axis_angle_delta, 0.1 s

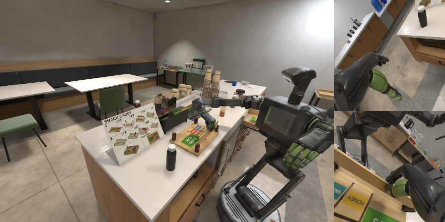R 442 -223 325, -4 8 -100, -54 84 9, 1, tips 15 39 125, 24 55 126, 6 55 126, -10 43 56, -22 41 51. L 419 289 503, 0 1 -100, -100 1 0, 96, tips 15 12 123, 21 -106 124, 4 -106 125, -13 -107 122, -28 -104 102. Base. Camera 1055 518 888, -30 -85 -43, -95 32 4

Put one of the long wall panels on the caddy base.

right position: 0.0 0.0 -0.8; gripper: 0.0; thumb: 0.2 1.7 -0.6; index: -0.1 -0.8 -0.3; middle: -0.1 -0.7 -0.4; ring: 0.0 -0.1 -0.1; little: 0.0 0.0 0.0
left position: 0.0 0.0 0.0; thumb: 0.0 0.0 0.0
base: 0.0 0.0 0.0
